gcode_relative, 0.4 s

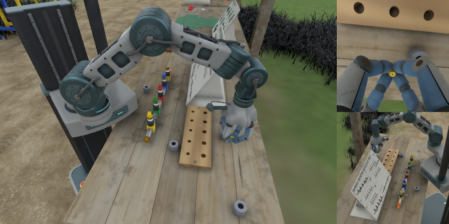R 540 359 62, 0 0 -100, -5 100 0, 9, tips 0 -15 157, 14 0 157, 0 14 158, -14 0 157. Base. Camera 776 -108 588, -61 46 -65, 61 79 -2

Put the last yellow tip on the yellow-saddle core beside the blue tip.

G91 G1 X-87.5 Y-13.6 Z23.4 A0.0 B0.0 C0.0 S0.0
